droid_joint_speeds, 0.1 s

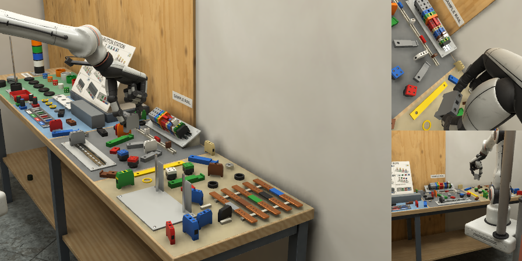R joints 43 -2 108 10 45 -67, 509 -341 987, -2 -22 -98, 100 -8 0, 30, tips 21 31 176, 22 102 178, 9 64 89, -14 61 80, -31 59 72. Torso joints 379. Base. Camera -709 -1437 1532, 77 53 -34, 57 -82 0

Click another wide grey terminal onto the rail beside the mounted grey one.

[-0.59, -0.32, 0.33, -0.68, -0.28, 1.35, 0.89, 0.000, 0.000, 0.000, 0.000, 0.000, 0.000, 0.000, 0.000, 0.000, 0.000, 0.000, 0.000, 0.000, 0.000, 0.000, 0.000, 0.000, 0.000, 0.00]
